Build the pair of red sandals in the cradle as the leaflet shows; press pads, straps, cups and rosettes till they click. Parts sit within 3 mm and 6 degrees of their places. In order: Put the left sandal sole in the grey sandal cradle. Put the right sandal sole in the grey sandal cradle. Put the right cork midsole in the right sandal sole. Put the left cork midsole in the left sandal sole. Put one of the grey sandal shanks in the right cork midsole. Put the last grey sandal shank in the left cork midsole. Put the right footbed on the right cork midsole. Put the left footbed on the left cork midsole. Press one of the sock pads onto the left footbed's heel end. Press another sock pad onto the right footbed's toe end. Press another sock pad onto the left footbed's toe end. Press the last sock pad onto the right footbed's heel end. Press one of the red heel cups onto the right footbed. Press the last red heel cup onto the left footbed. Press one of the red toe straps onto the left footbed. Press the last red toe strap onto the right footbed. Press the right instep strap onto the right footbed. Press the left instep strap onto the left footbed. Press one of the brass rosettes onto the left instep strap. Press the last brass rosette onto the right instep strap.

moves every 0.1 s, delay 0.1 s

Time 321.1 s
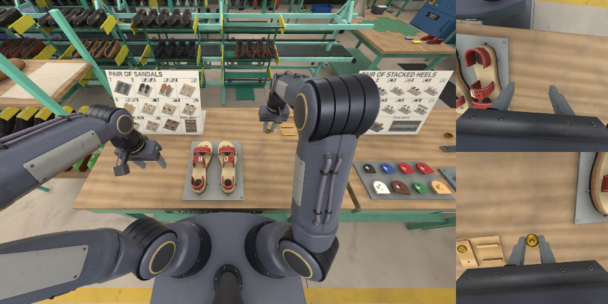C557 R546635366500600500400500501023e542542295 L434623315501600504400501501063e417539241 E500556

R452493476 L487505494
R454493477 L495503497
R453493476500499500500e481497481
R453493476e480498482
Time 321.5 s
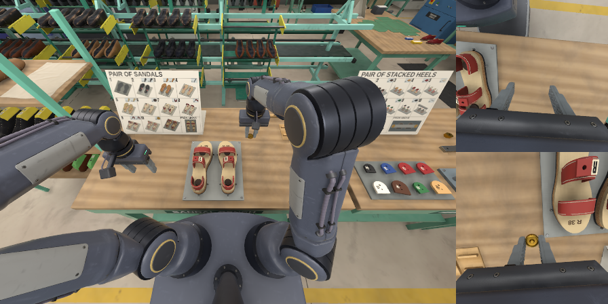C557 R524632356500600500400500501023e535539286 L427625312500600500400500501063e417539239 E500556

R453494476e481499484
R453495476e482500485
R453495477e482502486
R454495477e481503487
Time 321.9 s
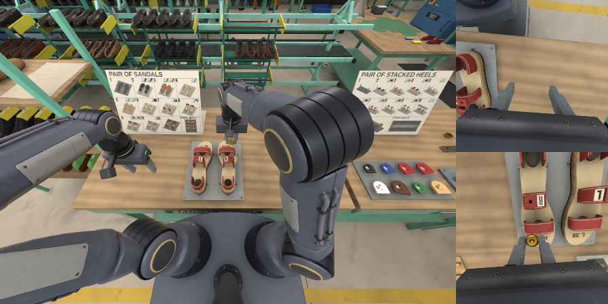C557 R503629346501600500400501501023e526538278 L427625312500600500400500501063e417539240 E500556

R453497476e480504487
R455499477e480506489
R458500479
R466502483
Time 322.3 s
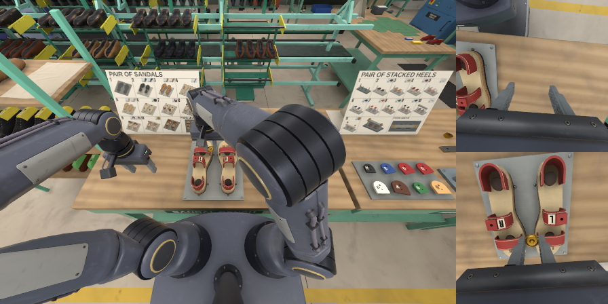C557 R482628337501600500400501501023e517540273 L427625312500600500400500501063e418539240 E500556

R477503488
R486502492
R492501494
R495501496
